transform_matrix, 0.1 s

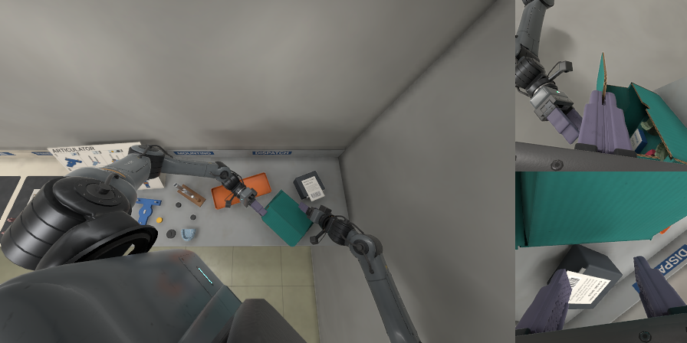R 441 -54 158, 21 52 -83, -41 81 41, 70. L 289 84 169, -2 -100 0, -20 1 -98, 2. Base. Camera 200 37 952, 26 23 -94, 67 -74 0
right matrix: -0.888 -0.411 0.206 0.441 -0.256 0.814 0.521 -0.054 -0.382 0.410 -0.828 0.158; gripper: 0.070
left matrix: -0.979 -0.204 -0.024 0.289 0.023 0.005 -1.000 0.084 0.204 -0.979 0.000 0.169; gripper: 0.002
base: 0.000 0.000 0.000

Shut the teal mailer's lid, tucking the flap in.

right matrix: -0.892 -0.451 0.038 0.451 -0.351 0.741 0.572 -0.007 -0.287 0.497 -0.819 0.146; gripper: 0.069
left matrix: -0.991 0.134 -0.022 0.289 0.023 0.007 -1.000 0.084 -0.134 -0.991 -0.010 0.153; gripper: 0.004
